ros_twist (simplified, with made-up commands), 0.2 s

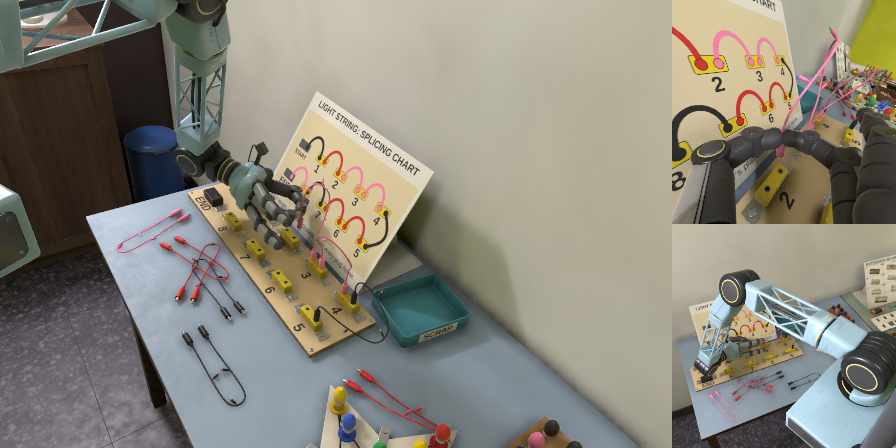R 719 -90 101, 11 -97 -23, -97 -15 17, 0, tips 0 -13 159, 30 101 173, 0 6 161, -30 102 173. Base. Camera -15 -559 751, 70 36 -61, 52 -85 9

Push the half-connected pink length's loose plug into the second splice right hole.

twist: {linear: {x: 0.000, y: 0.000, z: 0.000}, angular: {x: 0.00, y: 0.00, z: 0.00}}
gripper: {position: 0.000}
thumb: {thumb_x: 0.000, thumb_y: 0.000, thumb_z: 0.000}
index: {index_x: 0.000, index_y: -0.013, index_z: 0.006}
middle: {middle_x: 0.000, middle_y: 0.000, middle_z: 0.000}
ring: {ring_x: 0.000, ring_y: -0.015, ring_z: 0.003}
cmd_vel: {linear: {x: 0.000, y: 0.000}, angular: {z: 0.00}}
